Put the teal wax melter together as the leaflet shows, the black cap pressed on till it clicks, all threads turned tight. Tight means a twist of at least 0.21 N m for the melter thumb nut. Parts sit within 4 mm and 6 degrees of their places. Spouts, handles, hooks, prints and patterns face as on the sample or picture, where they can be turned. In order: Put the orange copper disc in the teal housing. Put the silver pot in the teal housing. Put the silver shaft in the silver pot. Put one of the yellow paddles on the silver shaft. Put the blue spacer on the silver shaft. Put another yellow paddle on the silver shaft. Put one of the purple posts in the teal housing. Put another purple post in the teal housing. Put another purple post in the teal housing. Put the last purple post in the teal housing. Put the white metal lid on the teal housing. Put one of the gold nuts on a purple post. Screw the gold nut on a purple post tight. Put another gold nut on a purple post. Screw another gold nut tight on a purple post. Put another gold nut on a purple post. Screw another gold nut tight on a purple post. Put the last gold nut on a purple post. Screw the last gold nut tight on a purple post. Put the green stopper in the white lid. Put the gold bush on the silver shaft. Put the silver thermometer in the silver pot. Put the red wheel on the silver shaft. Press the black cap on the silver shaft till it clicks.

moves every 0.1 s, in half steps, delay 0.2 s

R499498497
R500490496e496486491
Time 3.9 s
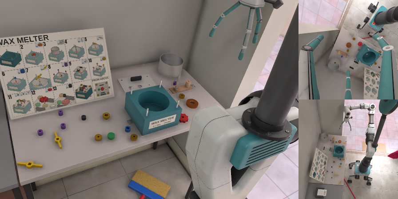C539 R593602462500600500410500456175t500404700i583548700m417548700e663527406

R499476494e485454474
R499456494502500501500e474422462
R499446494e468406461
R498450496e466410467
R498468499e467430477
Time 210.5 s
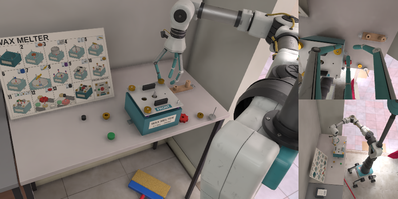C539 R541657475500600500599500511043t500467701i522513700m478513699e628582454

R480494435t500502500
R461496459t500497501
R452498485t500493502
R459498515t500490502
R475498538t500490502
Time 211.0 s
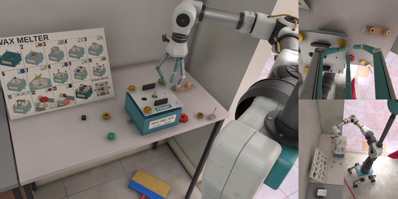C539 R542657466500600500599500510032t500483698i522513700m478513699e629582453

R497500551t500493501
R520500552
R538498532
R545498507t500506499
R538498477t500508499
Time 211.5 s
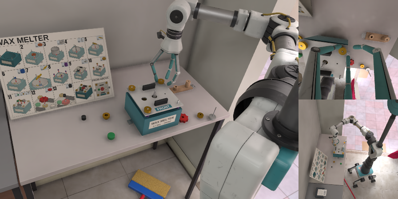C539 R538657473500600500599500511043t500467701i522513700m478513699e625583455

R524498455t500510499
R501498440t500508499
R480496435t500501500
R462496461
R453498487t500493501e466496515
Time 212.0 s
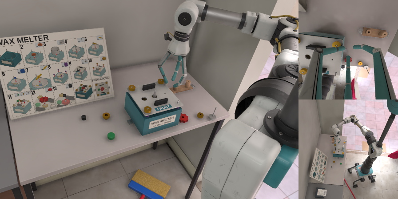C539 R544657469500600500600500510034t500481698i522513700m478513699e631583452

R460498516t500491502
R474498539t500490502
R497498551t500492501
R520500552t500498500
R538498532t500503500
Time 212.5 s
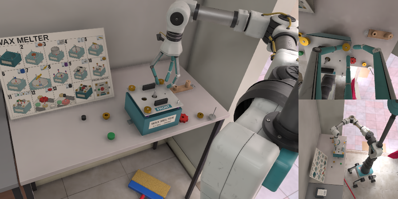C539 R537657469500600500599500511041t500471700i522513700m478513699e625582455

R545498507t500506499
R536498479t500508499
R523498456t500509498
R501498440t500508499
R479496434
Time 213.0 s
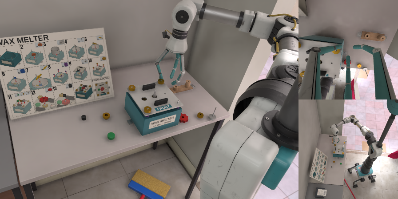C539 R543657475499600501600501509040t500471700i522513700m478513699e630582453

R462494458
R451498484t500493502
R447498509t500490502
R450498524t500490502
R465498523t500493501
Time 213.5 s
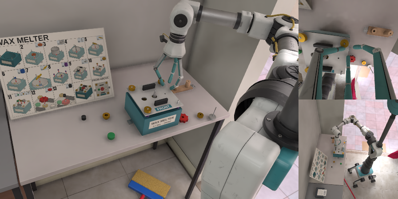C539 R539657466500600500599500511034t500481699i522513700m478513699e628583454

R482498513t500499500
Rt500501499
Rt500503499
Rt500502500
hold
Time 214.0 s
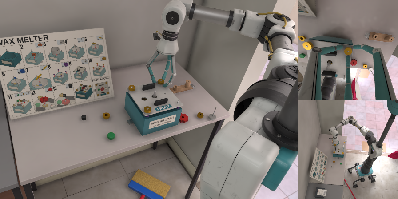C539 R533657469500600500599500511039t500474699i522513700m478513699e621583456

R499496496500492500500m501500500
R500496497500480500500
R500494497500454500500e506494498
R500496497500422500500
R500496497500396500500
R500498497500382500500
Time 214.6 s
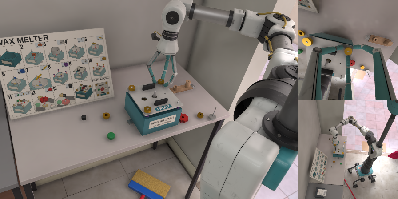C539 R533657469500600500597500526038t500475700i522513700m479513699e621583456

R499498498500378500500
R500496497500376500500
R500496497500396500500t500505500i495497500m504497500
R500498497500434500500
R500498497t500505500i495497500m504498500
